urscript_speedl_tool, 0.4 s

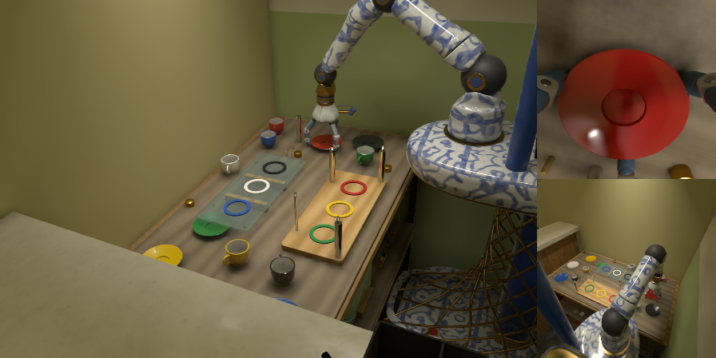R 147 806 1510, 0 100 0, -57 0 -82, 102, tips 0 -63 147, 50 29 147, -49 28 147. Base. Camera 839, -4 53 85, 100 7 0

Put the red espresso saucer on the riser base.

speedl(in_tool([0.005, 0.005, -0.040, 0.00, 0.00, 0.00]), a=5)
rq_move(99)
set_thumb([0.000, 0.000, 0.000])
set_index([0.000, 0.000, 0.000])
set_middle([0.000, 0.000, 0.000])
set_base([0.000, 0.000, 0.000])
